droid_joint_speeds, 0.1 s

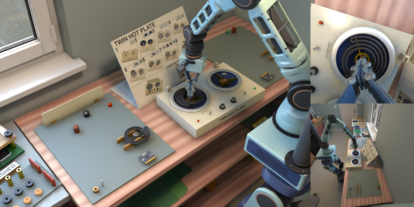R joints -30 33 -26 115 23 37 49, 463 61 100, 0 0 -100, 87 48 0, 0. Torso joints 439. Base. Camera -357 913 1085, 58 -47 -67, -64 -77 -1

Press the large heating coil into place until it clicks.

[0.05, 0.10, 0.06, -0.01, 0.06, -0.09, -0.05, 0.99, 0.000, 0.000, 0.000, 0.00]
